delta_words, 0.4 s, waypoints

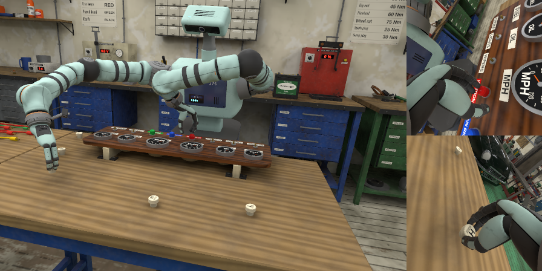R -417 340 714, 0 100 0, 58 0 -81, 19, tips 12 25 104, 20 56 105, 5 55 105. L -42 293 972, 0 100 0, -79 0 -61, 32, tips 13 -17 105, 20 -61 105, 5 -61 105. Base. Camera 390, 2 30 95, 100 -6 0

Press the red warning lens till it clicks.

R right 1 down 1 near 1 tipaway 0 close 15t502515495i499491497m501493498 L down 4 tipaway 0 open 1t500500500i500499500m500500500 B500500500
